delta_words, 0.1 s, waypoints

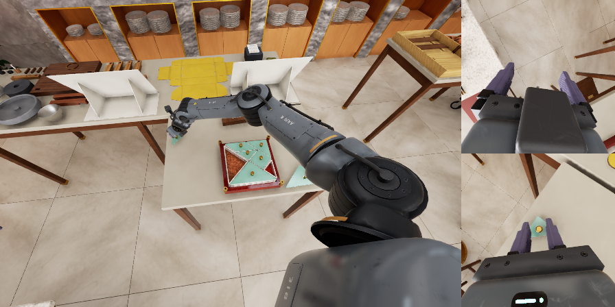R -293 717 570, -45 83 34, 60 0 80, 32. L -647 490 29, -44 87 24, 48 0 88, 94. Base. Head -61 58. Camera 774, 0 85 52, 100 0 0

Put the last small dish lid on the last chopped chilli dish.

R down 24 tipaway 0 close 32 L up 1 near 1 tipnear 1 tipright 1 B500500500 E503500
